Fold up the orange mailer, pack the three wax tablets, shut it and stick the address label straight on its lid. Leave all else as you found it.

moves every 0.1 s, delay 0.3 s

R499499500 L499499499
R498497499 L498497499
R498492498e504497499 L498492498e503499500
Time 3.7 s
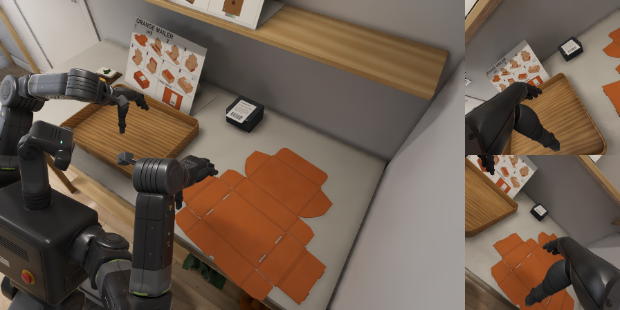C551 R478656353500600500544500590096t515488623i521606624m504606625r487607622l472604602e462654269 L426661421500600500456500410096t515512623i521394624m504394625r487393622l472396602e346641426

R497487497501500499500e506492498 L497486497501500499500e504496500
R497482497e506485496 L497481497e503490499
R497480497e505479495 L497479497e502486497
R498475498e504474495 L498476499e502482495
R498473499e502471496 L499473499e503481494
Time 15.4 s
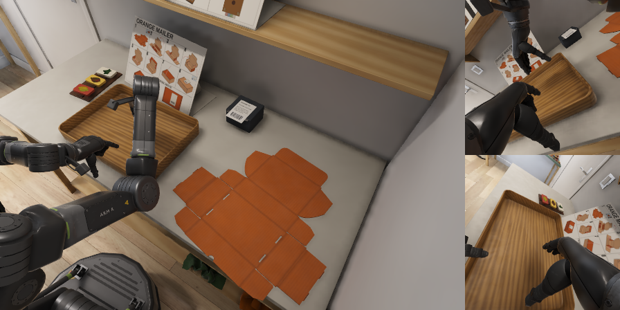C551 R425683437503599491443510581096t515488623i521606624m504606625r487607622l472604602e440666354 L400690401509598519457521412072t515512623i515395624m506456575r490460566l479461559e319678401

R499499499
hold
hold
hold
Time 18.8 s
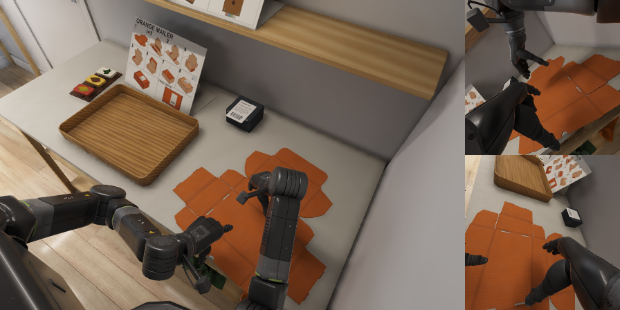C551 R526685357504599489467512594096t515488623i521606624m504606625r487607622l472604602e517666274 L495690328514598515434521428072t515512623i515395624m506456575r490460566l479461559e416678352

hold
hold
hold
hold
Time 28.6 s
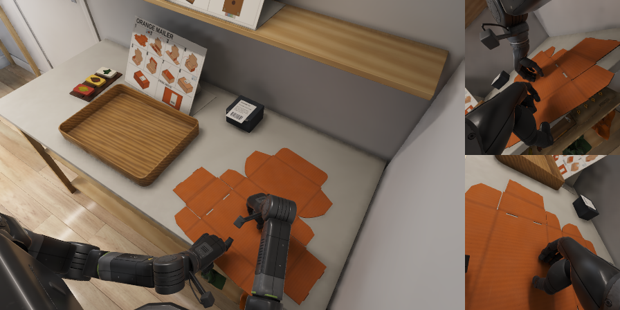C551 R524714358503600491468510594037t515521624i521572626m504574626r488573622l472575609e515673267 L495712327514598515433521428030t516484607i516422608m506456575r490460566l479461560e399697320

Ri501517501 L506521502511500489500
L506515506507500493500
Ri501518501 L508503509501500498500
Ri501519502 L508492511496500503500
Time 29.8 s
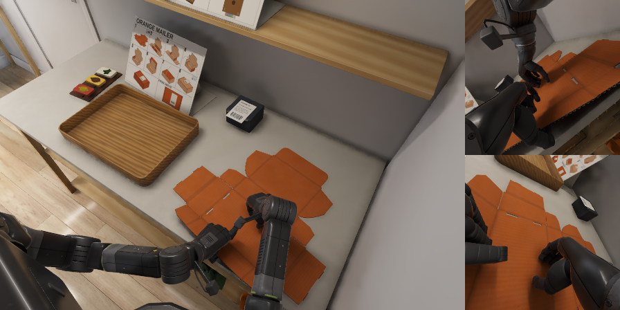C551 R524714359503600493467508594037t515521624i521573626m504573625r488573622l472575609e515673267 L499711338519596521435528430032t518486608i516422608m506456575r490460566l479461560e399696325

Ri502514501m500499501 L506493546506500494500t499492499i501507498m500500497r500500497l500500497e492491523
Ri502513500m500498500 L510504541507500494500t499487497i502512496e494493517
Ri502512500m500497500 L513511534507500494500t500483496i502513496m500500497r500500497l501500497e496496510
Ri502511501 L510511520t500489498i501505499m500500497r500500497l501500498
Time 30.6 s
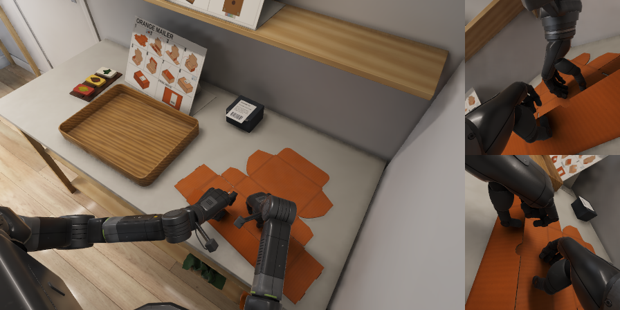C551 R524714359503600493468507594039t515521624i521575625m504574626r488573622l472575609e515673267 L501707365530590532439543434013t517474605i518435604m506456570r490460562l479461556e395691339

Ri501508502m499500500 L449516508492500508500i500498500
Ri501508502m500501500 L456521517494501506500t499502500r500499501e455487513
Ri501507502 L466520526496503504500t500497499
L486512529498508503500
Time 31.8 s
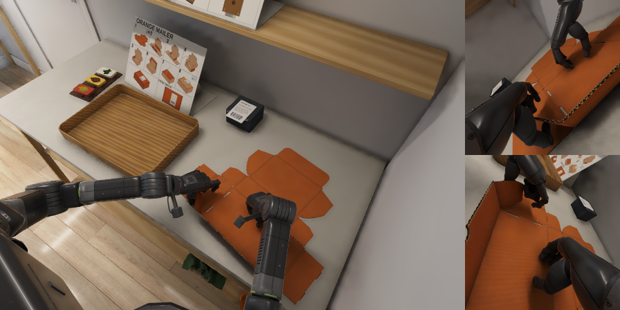C551 R524714360503600493468507594038t515521624i521574625m504573626r488573622l472575609e515673267 L484712379521597511414524454031t515485607i516423607m506456575r490460566l479461560e374678357

L519495481497520500500t501493499i500507498m500500497r500500497l500500497
Ri501505501 L515495478496520501500t501488498i501511497m500500497
L513496476496520502500t502488497i502510497m500500497r500500497l501500497
L509497474496520502500t502501499i500497502m500500502r500500502l500500502
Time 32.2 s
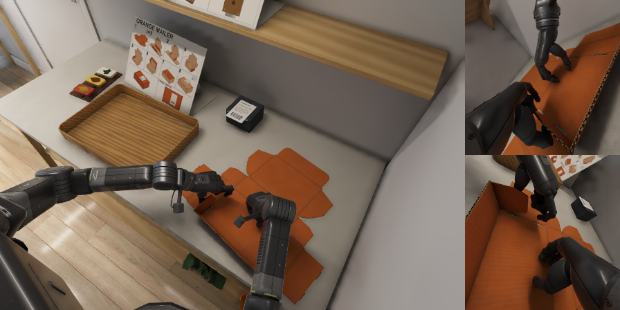C551 R524714360503600493468507594037t515521624i521573626m504573625r488573622l472575609e515673267 L494710374524597504405524481029t515484608i516424607m506456574r490460566l479461559e381671365

L504498472496520502500i499495503r500500503
L499499471496520502500t501505501r500500502l500500502
L497500472496519502500t500502501r500500501l500500501
Ri501504501 L498501481497512502500
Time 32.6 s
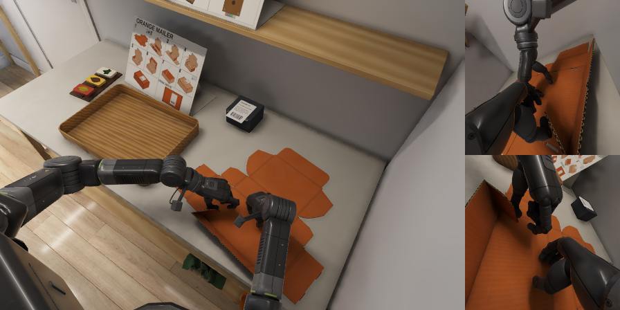C551 R524714360503600493468507594037t515521624i521573626m504573625r488573622l472575609e515673267 L498708363521598493403521509017t516476605i518431606m506456573r490460564l479461558e387666370

hold
hold
L501497501501500501500t501502500i500498500
L503479504503500502500
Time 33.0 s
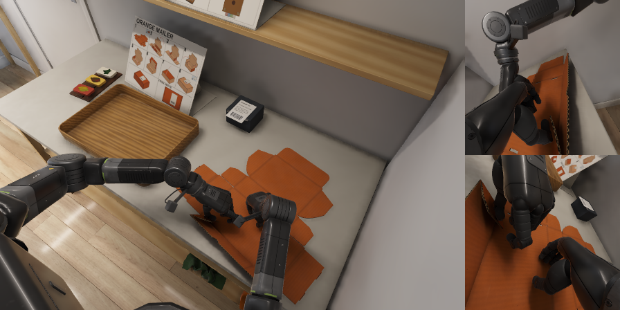C551 R524714360503600493468507594037t515521624i521574625m504573625r488573622l472575609e515673267 L497708353516598484406520529022t516479606i517428607m506456574r490460566l478461559e391665371

Ri501503502 L504461509505499503500t500503500i499497500
L505460524507498501500t500503500
L504473538508497498500t499502500i499497500e499480511
L502486548507497496500i500498500
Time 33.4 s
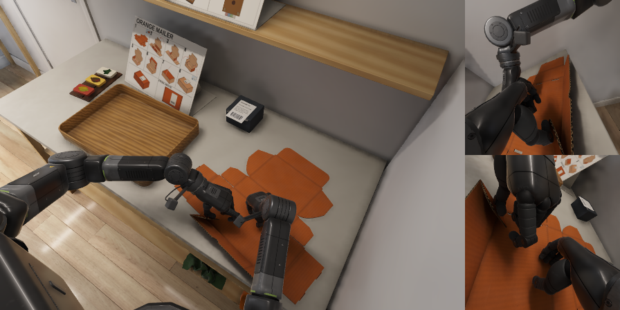C551 R524714360503600493468507594037t515521624i521573625m504572625r488573622l472575609e515673267 L498703355514598487406517529025t517481606i517426607m506456574r490460566l478461559e391663372

L501494553507497496500
L501504553506498496500
Ri502503501 L501511552506498496500t500501500i500499500
L501520550506498497500
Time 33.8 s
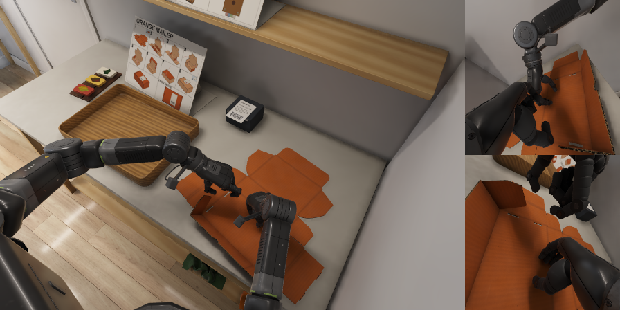C551 R524714360503600493468507594037t515521624i521573626m504573625r488573622l472575609e515673267 L498692371517598498405517527028t516483607i516423607m506456574r490460566l478461559e392655376

Ri502503500 L502526547506498497500
L505532539505498497500
L507536531505498498500
Ri501503501 L508537521505499498500
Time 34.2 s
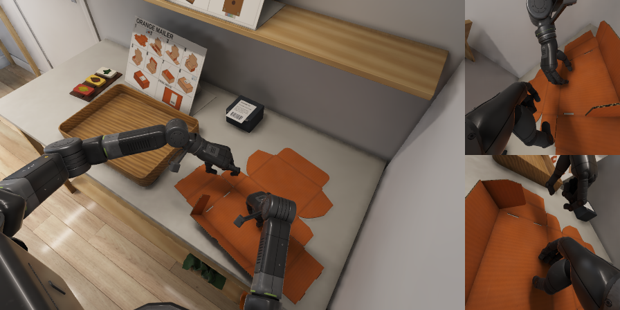C551 R524714360503600493468507594037t515521624i521573626m504573625r488573622l472575609e515673267 L499698393522597507405519526029t516484607i516423607m506456574r490460566l478461559e392655376

L507536514504499499500
L505528506
L503516502
Ri500502502 L502506500
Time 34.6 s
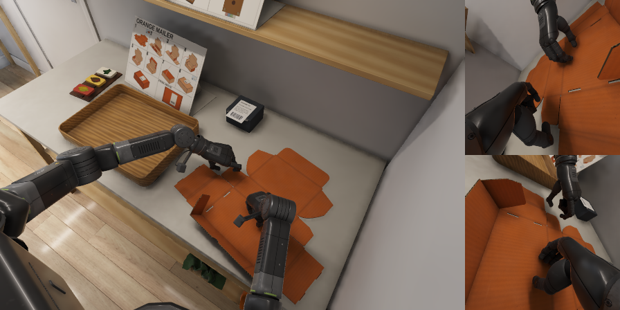C551 R524715360503600493468508594037t515521624i522573625m504572625r488573622l472575609e515673267 L501713405525596513406521526029t516484607i516422607m506456574r490460566l478461559e399660373

L500504499501500500500
hold
hold
R501519492 L504503499499501500500
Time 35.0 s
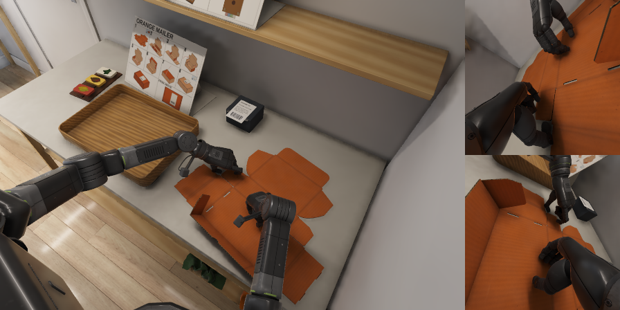C551 R524714360503600493468508594037t515521624i521573625m504573625r488573622l472575609e515673267 L502718407525596515406521525029t516484607i516422607m506456574r490460566l478461559e403663370

R501520492 L508502499499502500500
R501521492 L510501498500503500500
L510501498
L509501497
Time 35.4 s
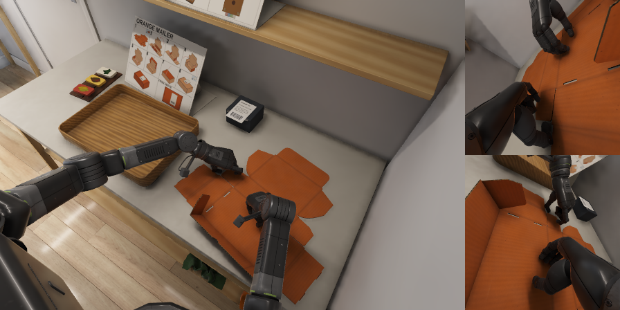C551 R523714360503600493468507594037t515521624i521573625m504572625r488573622l472575609e515673267 L503718407525596515406521526029t516483607i516422607m506456574r490460566l478461559e403663370

Ri502503502 L507501497499501499500t500499500
L506497497
L506491497
L507485495t500497499
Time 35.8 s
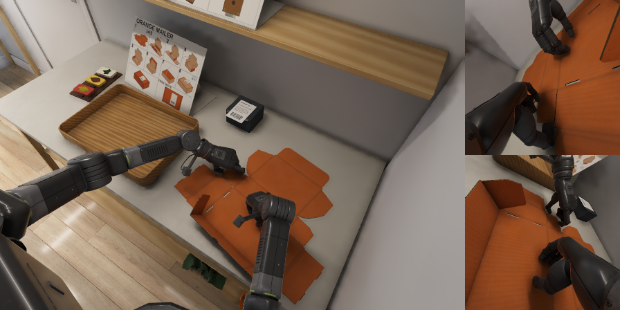C551 R523714360503600493468507594036t515521624i520572625m504572625r488573622l472575609e515673267 L504718407525596515406520528032t516486607i516422607m506456574r490460566l478461559e407662370

L508480493
Ri501505501 L511478490t502496498e498491507
L513480488t502495498
L510488491t502497498
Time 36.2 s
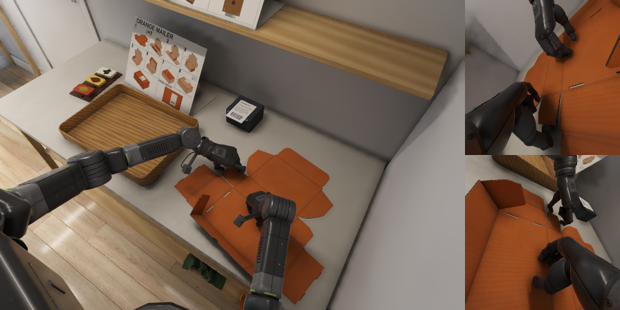C551 R524714361503600494468507594036t515521624i521571626m504572625r488573622l472575609e515673267 L505714407526596514406521529032t514487608i516422607m506456574r490460566l478461559e406661371

Ri501505501 L502496499t500501500
L493508508
Rm500499500 L487517514
L487523513
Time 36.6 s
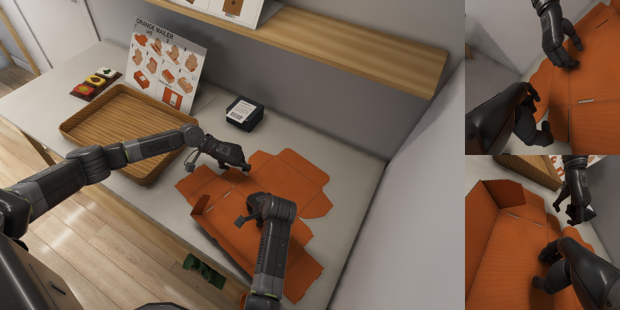C551 R524714360502600494468507594037t515521624i522572625m504573625r488573622l472575609e515673267 L509708403526596514407521529028t517482606i516422607m506456574r490460566l478461559e406658373

Ri500505502 L491525509
L497517504
Ri500506502 L500506502
hold
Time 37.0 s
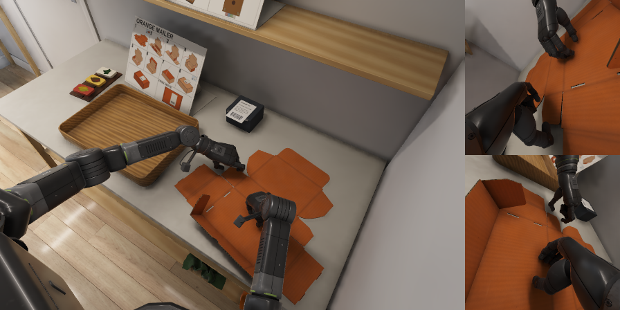C551 R524715360503600493468507594036t515521624i521572625m504572625r488573622l472575609e515673267 L504715408526596513407522529030t516484607i516422607m506456574r490460566l478461559e405660372

hold
L502502500
Ri501507502 L502504500
L502504499
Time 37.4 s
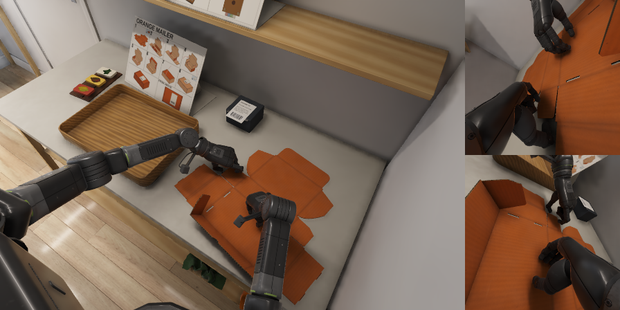C551 R523714360503600493468507594036t515521624i521572625m504572625r488573622l472575609e515673267 L503718409526596514407522529030t516484607i516422607m506456574r490460566l478461559e406662370

hold
hold
Ri501507502 L504503497
Rm500501501 L507502495
L509502493500501500500
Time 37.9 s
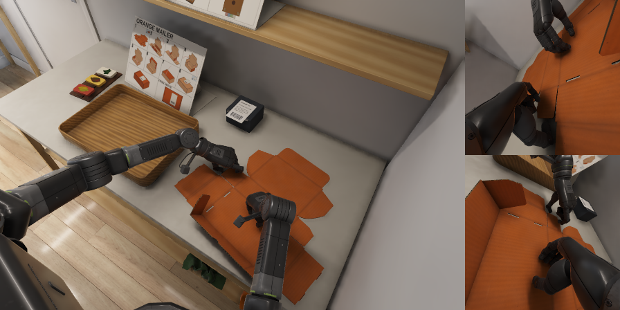C551 R524714360503600493468507594036t515521624i521572625m504572625r488573622l472575609e515673267 L503718409526596514407521529029t516484607i516422607m506456574r490460566l478461559e407662370

L508501493
L506501495
Ri501508502 L505500496
L504496496
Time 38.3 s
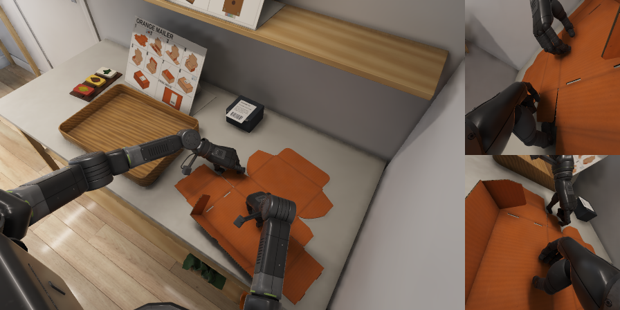C551 R524714360503600493468507594036t515521624i521572625m504572625r488573622l472575609e515673267 L505718407526596514407521529030t515484607i516422607m506456574r490460566l478461559e408662370

L505491496t502499500
L506485495
Ri501509502 L508482493t503498499
Rm499502500 L510480490
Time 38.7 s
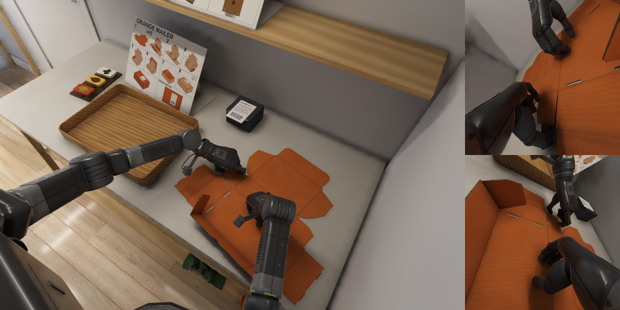C551 R523714360503600493468507594036t515521624i521571625m504572625r488573622l472575609e515673267 L505718407526596514407521529031t515485607i516422607m506456574r490460566l478461559e407662370

L512482489t503497499
L510489491
Ri501509502 L506498495
Ri501509501m501500500 L497510503t503498499
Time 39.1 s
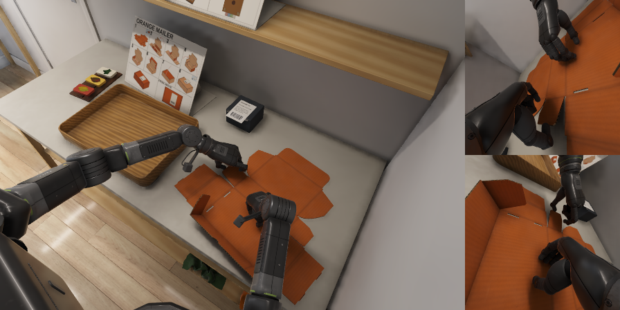C551 R523714360503600493468507594036t515521624i521572626m504572626r488573622l472575609e515673267 L507710406526595514407521529031t515485607i516422607m506456574r490460566l478461559e406660372

Rm501499500 L491519510
L490526511
Ri501509502 L492526509e503505496
L496518505t499501500
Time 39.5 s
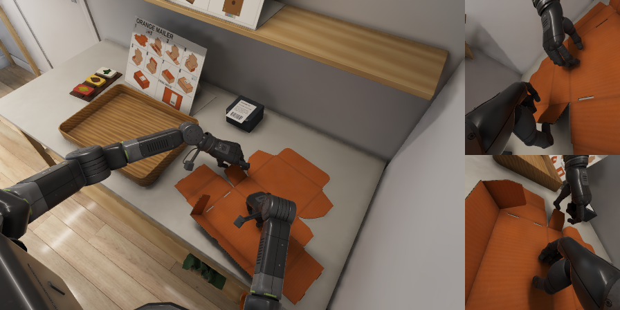C551 R524714360503600493468507594037t515521624i521572626m503574625r488573622l472575609e515673267 L507708405526595514407521530029t516484607i516422607m506456574r490460566l478461559e406659372

Rm500499500
Lt498501500
hold
Lt499501500
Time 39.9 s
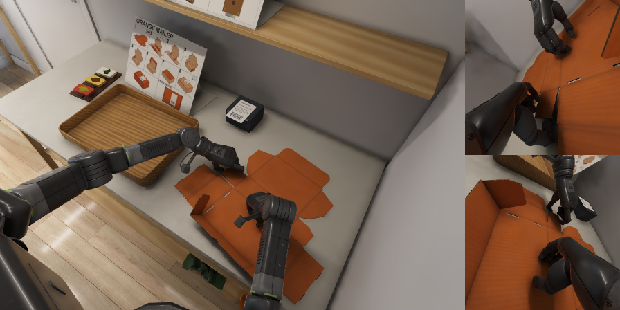C551 R524714360503600493468507594037t515521624i521572625m504573625r488573622l472575609e515673267 L504718408526596514407521530028t518483606i516422607m506456574r490460566l478461559e407661371

hold
L501501501
hold
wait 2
L510500495
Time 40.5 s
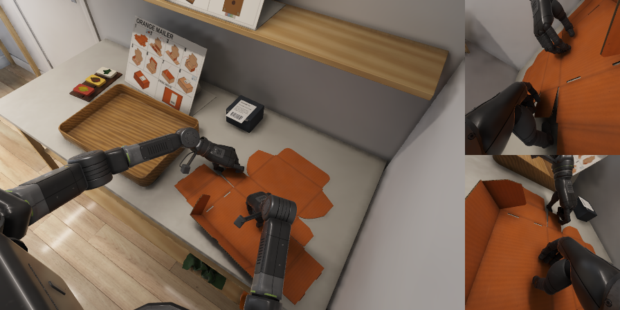C551 R524714360502600493468507594037t515521624i521572625m504572625r488573622l472575609e515673267 L504718409526596514407521529030t516484607i516422607m506456574r490460566l478461559e407661371

L517499491
L517492489t500497500i500503500m500500499l501500500
Ri501510501 L511484491499499499500t500498500i500502500m499500500
L510477491499498496500t500497499i500503499
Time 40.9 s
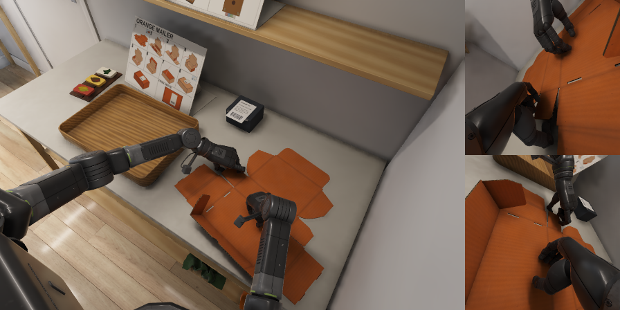C551 R524714360503600493468507594037t515521624i521572625m504572625r488573622l472575609e515673267 L506718407526595514407521529030t516484607i516422607m506456574r490460566l478461559e408661370

L510476490499496495500t501492498i501507498m500500498r500500498l500500498
L512479487498495494500t501486497i502513496m501500497r500500497
R500520492 L514484484497496493500t501485496i502513495m501500497l501500497
L517491482498495492500t501488497i501509497m500500497r500500497
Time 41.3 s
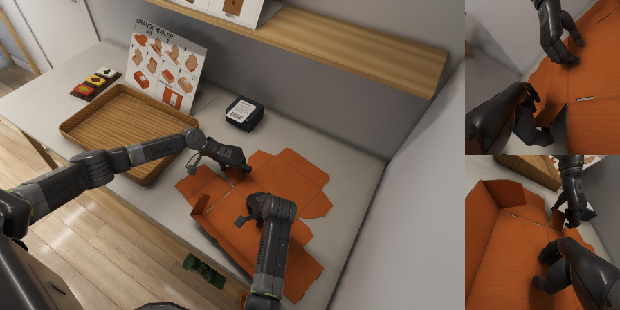C551 R524714360502600493468507594037t515521624i521573625m504572625r488573622l472575609e515673267 L511711403529595514407525527026t516482607i516425607m506456574r490460566l479461559e408660371

L518496482498494492500t501494498i500503499m500500497r500500497l501499498
L518502481498494491500t501497500i500501501m500500497r500500497l500500498
Ri500509502 L516508482498493490500t501501500i500499501m500500497r500500497l500500498e500513491
Rm500500501 L515516482499493491500t501495499i501507500m500500497r500500497l500500498e501516488
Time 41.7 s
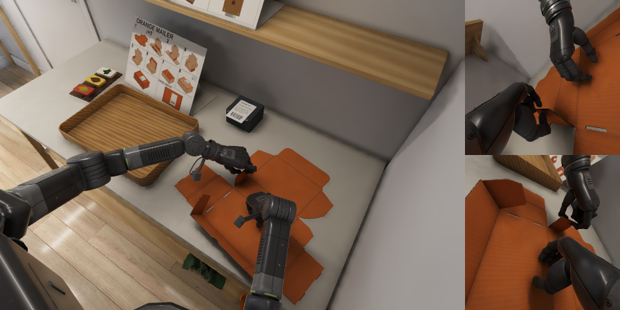C551 R524714360503600493468507594037t515521624i521573625m504572625r488573622l472575609e515673267 L517705397538592513408535520004t517466603i519439602m506456570r490460562l479461556e406662370

L514521484499494492500t501491497i501509499m500500497l500499498
L509516490499497495500m500500497r499499498l500499498
Ri501509503m500501501 L504506498t499509505i498492505m500500506r500500506l500501504
Lt499513506r500500505
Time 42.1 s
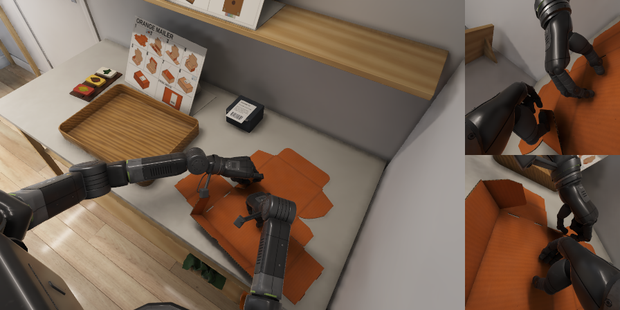C551 R524714360503600493468507594037t515521624i521573625m504572625r488573622l472575609e515673267 L524709389548586515412547510000t518463603i519443603m507456566r491460559l479460553e406667366

Lt500514506m500500506r500500505
Lt500509503r500500502l500500502
Rm500500499 Lm500500502r500500502l500500502
Ri502510501 Lt500502500r500500502
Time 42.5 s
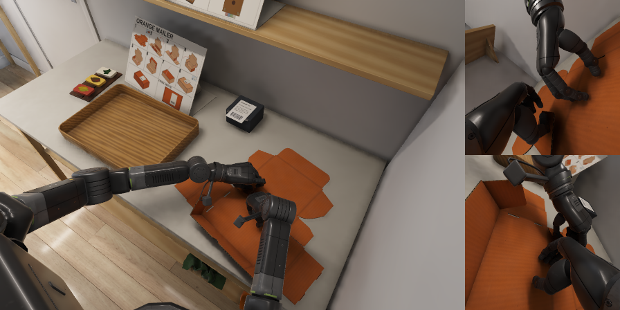C551 R524714360503600493468507594037t515521624i521572626m504573626r488573622l472575609e515673267 L525711387551585516414550508006t517469606i518438608m507456570r490460563l479461556e407671363

L499498503t501502500i500498500m500500502l500500502
Ri502510500 L492482511499503504500t501502499m500500502
L484465519497506508500t500503499i499496500r500500501
L474461524496508511500t499501499
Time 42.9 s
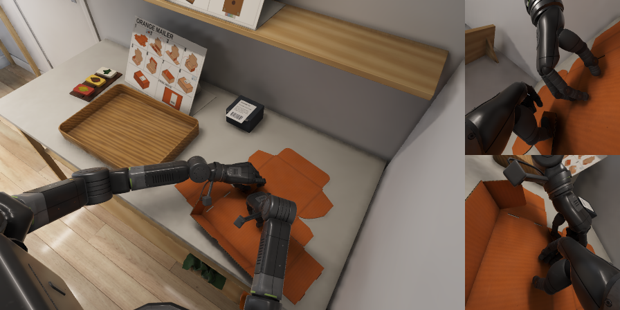C551 R524714360503600494468507594037t515521624i521572626m504573625r488573622l472575609e515673267 L525711388551585516414550508013t517474608i518437608m507457573r490460565l478461559e407671363

L466469523496509511500i499496499
Ri501508502 L459481521496508510500t500500499i500496499
L456494518496507509500t500501500
L452503517496507508500t499503500i499496500
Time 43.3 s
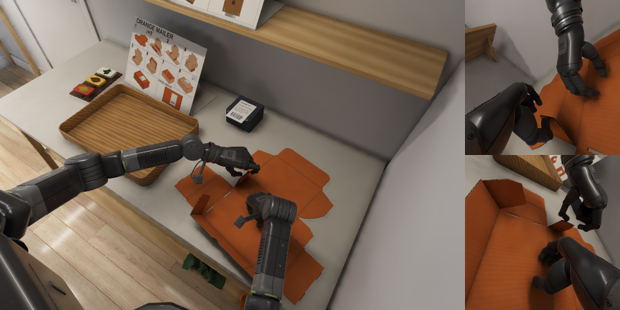C551 R524715360503600493468507594037t515521624i521573625m504573625r488573622l472575609e515673267 L516699395541591509409540514017t517476607i517433608m507457574r490460566l478461560e403663370

Rm500500501 L449509516496507508500
Ri500508502 L449514514496506508500t499505500i499496500e472494504
L452518510496505507500t500503500i500498500e475496502
L460524506497504505500t500504500i500497500e480501498
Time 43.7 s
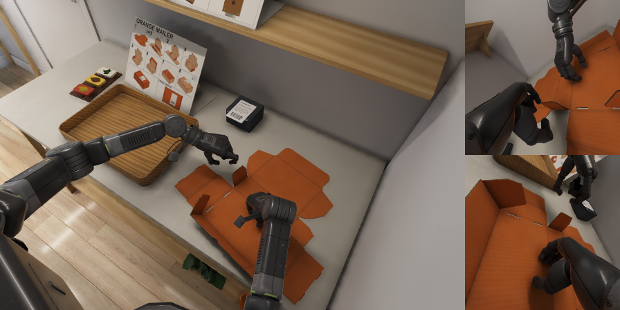C551 R524714360503600493468507594037t515521624i521573625m504572625r488573622l472575609e515673267 L497697402531595500407530522021t517478607i517428607m507457574r490460566l478461560e393658375

L469530502499503504500i500497500
Ri501509502 L477537500500502503500
Rm501501501 L483538499500502502500
L492528499
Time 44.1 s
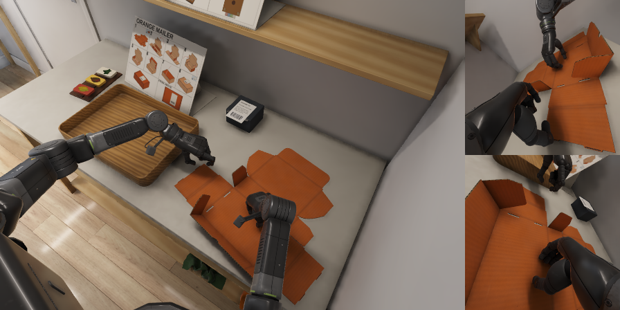C551 R524714360503600493468507594036t515521624i521572625m504572625r488573622l472575609e515673267 L477705405523597494407524527027t516482607i516424607m507457574r490460566l478461560e382656375

L498517499
Ri501509502m500502500 L502507500
L501505500500500501500
Ri501508502 Lt500501500
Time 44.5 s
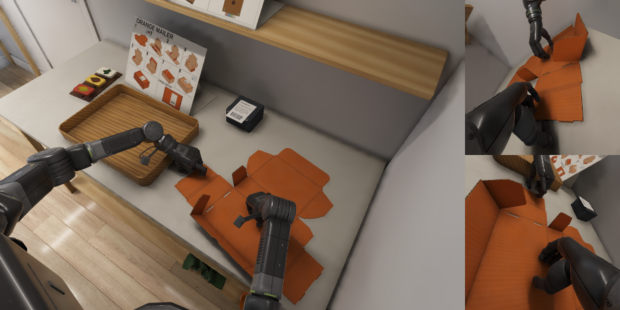C551 R524714360503600493468507594036t515521624i521573625m504572625r488573622l472575609e515673267 L471718405521598494407522529029t516483607i516422607m507457574r490460566l478461560e380661372

hold
Rm500499500 L502504500t500502501
L504504497
L506503495t499502501
L508503493
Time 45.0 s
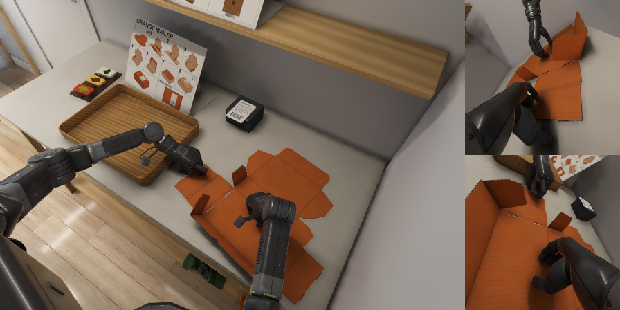C551 R524714360503600493468507594038t515521624i521573625m504574625r488573622l472575609e515673267 L470718405520598494407521529028t516483606i516422607m507457574r490460566l478461560e380661372

L508503492
L506503494
hold
Ri502509502 L505499496t503498499
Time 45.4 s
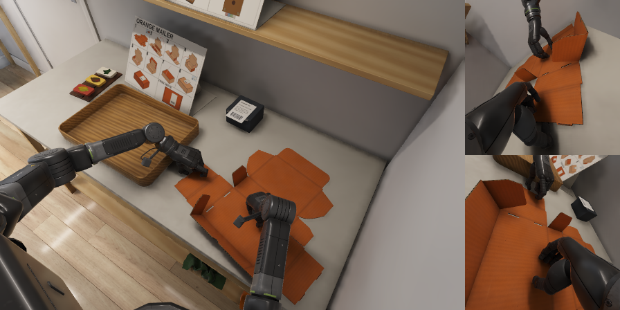C551 R524714360503600493468507594037t515521624i521572625m504573625r488573622l472575609e515673267 L472718404520598494407521529030t515485607i516422607m507457574r490460566l478461560e380661372

L505495496
L506490495t504497499
L507486494t505497498
L509483492
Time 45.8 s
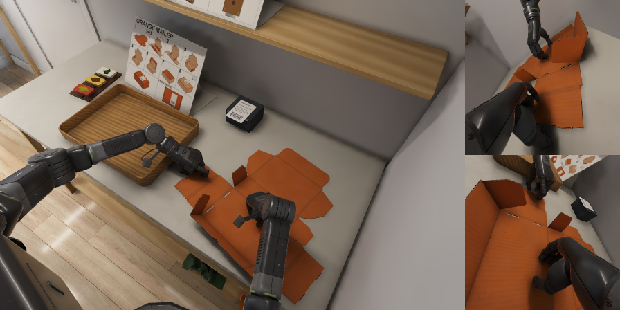C551 R523714360503600493468507594036t515521624i521572625m504573625r488573622l472575609e515673267 L472718403520598495407520529032t513486608i516422607m507457574r490460566l478461560e380661372

Ri502510502 L511482490t506496498
Ri502511502 L513483488t506496498
L514486487t506495498e500494504
L512492488
